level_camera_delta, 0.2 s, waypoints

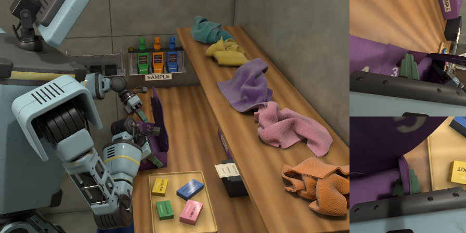R -52 914 1206, 56 82 13, 23 -1 -97, 9. L -108 893 1452, 60 65 -47, 18 -68 -71, 0. Base. Camera 937, 0 51 86, 100 -1 0

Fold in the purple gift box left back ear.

R503506498499501497491 L492499477513499501502 B500500500
